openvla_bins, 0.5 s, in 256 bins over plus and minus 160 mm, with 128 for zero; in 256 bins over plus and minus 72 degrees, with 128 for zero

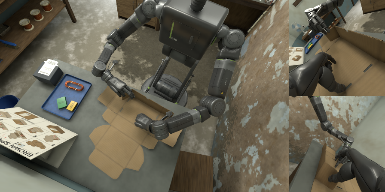R -99 -7 902, 42 68 61, 66 24 -72, 65, tips 16 11 127, 23 91 127, 6 91 125, -10 40 63, -21 39 57. L -6 162 898, -6 42 91, 74 63 -24, 53, tips 13 1 124, 12 -91 125, 6 -44 67, -10 -41 59, -22 -40 54. Base. Camera 900, 4 -41 -91

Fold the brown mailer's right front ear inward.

169 154 135 125 131 125 148 127 117 125 129 125 126 128 124 128 128 129 130 128 128 130 128 128 128 128 128 128 102 128 128 128 128 127 128 128 128 128 128 128 128 128 128 128 128 128 128
